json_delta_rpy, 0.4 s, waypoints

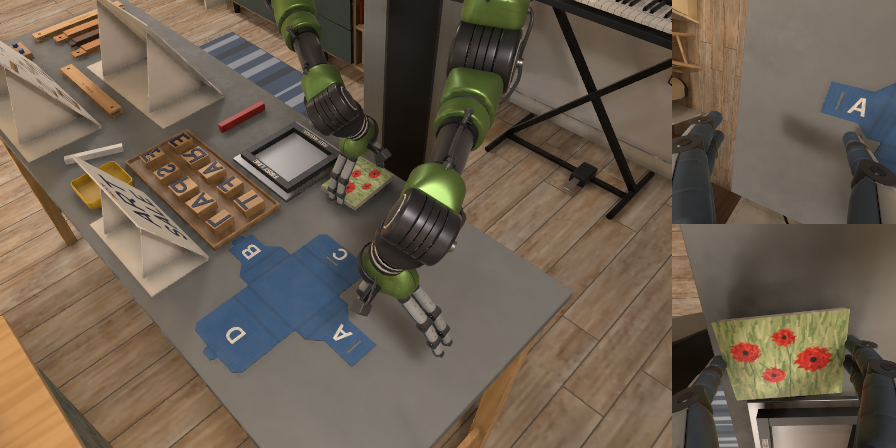R 217 21 31, 0 0 -100, 98 -22 0, 126, tips 0 -72 145, 12 71 146, -12 71 146. L 549 280 119, 3 24 -97, -14 -96 -24, 126, tips 0 75 145, 12 -74 147, -12 -74 147. Base. Camera 970 445 845, -56 -37 -74, -51 86 -3

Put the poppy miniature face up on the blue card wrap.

{"right": {"position": {"x": 36.7, "y": 10.4, "z": 34.7}, "rotation": {"roll": -1.1, "pitch": -2.0, "yaw": -11.9}, "grip": 0.88, "thumb": {"thumb_x": 0.0, "thumb_y": 13.4, "thumb_z": 3.3}, "index": {"index_x": 0.0, "index_y": -11.8, "index_z": 3.0}, "middle": {"middle_x": 0.0, "middle_y": -10.8, "middle_z": 2.9}}, "left": {"position": {"x": -0.3, "y": -0.1, "z": 0.2}}, "base": {"forward": 0.1, "left": 0.0, "turn_left": 0.0}}
